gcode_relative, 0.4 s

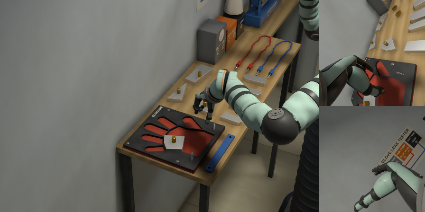R 480 -72 482, 58 79 17, 81 -59 -5, 81, tips 13 -10 103, 18 89 104, 3 89 105. L 473 293 85, 6 15 -99, -87 49 2, 32, tips 13 -9 105, 13 -69 105, 5 -37 62. Base. Camera -44 1471 1096, 40 -69 -60, -87 -49 -2

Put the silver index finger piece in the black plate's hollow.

T2 G91 G1 X-33.2 Y-61.1 Z-0.3 A-9.4 B5.5 C-32.4 S31.1
T2 M100 (index) 0.1 -1.9 0.0
T2 M100 (middle) -1.0 0.1 0.6
